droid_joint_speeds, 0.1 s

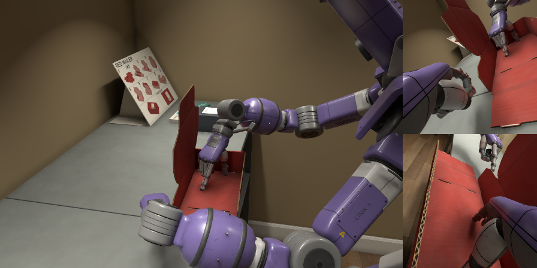R joints 89 14 -51 79 68 -75 -30, 562 53 813, 1 0 -100, 20 98 0, 73, tips 15 -13 122, 15 106 124, 6 43 75, -10 40 66. L joints 60 38 13 73 86 -86 -64, 570 357 837, 26 -33 -91, -56 71 -42, 0, tips 33 -78 94, 29 -110 122, 5 -40 64, -10 -37 59. Torso joints 329. Base. Camera 152 1011 1385, 40 -84 -37, -90 -43 0

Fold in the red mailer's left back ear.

[0.00, 0.00, 0.00, 0.01, 0.00, 0.00, 0.01, 0.40, 0.000, 0.000, 0.000, 0.000, 0.000, 0.000, 0.000, 0.000, 0.000, 0.000, 0.000, 0.000, -0.20, -0.09, 0.00, 0.09, 0.07, -0.02, -0.17, 1.00, 0.000, 0.000, 0.000, 0.000, 0.000, 0.000, 0.000, 0.000, 0.000, 0.000, 0.000, 0.000, 0.000, 0.000, 0.000, 0.00]
